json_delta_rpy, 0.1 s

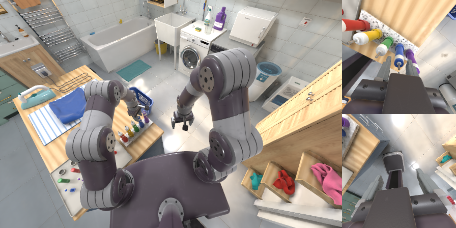R 319 -146 271, 0 0 -100, 0 -100 0, 94. L 493 126 167, -1 1 -100, 85 -52 -1, 43. Base. Camera 11 -15 896, 53 -11 -84, -21 -98 0

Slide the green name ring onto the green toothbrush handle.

{"left": {"position": {"x": -0.2, "y": 0.2, "z": 4.1}}}
